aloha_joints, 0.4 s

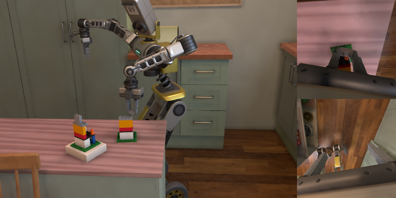R joints 137 63 -118 107 -67 98 -140, 389 -309 254, 0 0 -100, 0 -100 0, 110. L joints 23 117 -37 125 105 -67 -112, 277 429 115, 0 0 -100, -77 64 0, 30. Torso joints 335. Base. Camera 634 1824 725, -28 -89 -36, -95 31 -3
[0.397, 2.045, -0.641, 2.178, 1.836, -1.170, -1.947, 0.28, 2.392, 1.097, -2.066, 1.863, -1.164, 1.713, -2.437, 1.00, 0.335, 0.000, 0.000, 0.000]

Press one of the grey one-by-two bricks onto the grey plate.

[0.301, 1.998, -0.454, 1.885, 1.930, -1.336, -1.861, 0.00, 2.390, 1.098, -2.068, 1.864, -1.166, 1.711, -2.437, 1.00, 0.337, 0.000, 0.000, 0.000]
